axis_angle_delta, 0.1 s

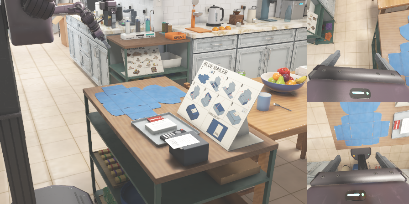R 442 42 1281, 0 0 -100, 0 -100 0, 110. L 539 432 1103, 57 14 -81, -9 -97 -23, 110. Base. Camera -98 -1612 1545, 40 84 -38, 90 -43 -1

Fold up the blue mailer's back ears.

right position: 0.0 0.0 0.0; rotation: 0.92 -0.39 -0.03 0.1
left position: 1.2 -1.5 -3.3; rotation: 0.95 0.17 0.27 3.7
base: 0.0 0.0 0.0
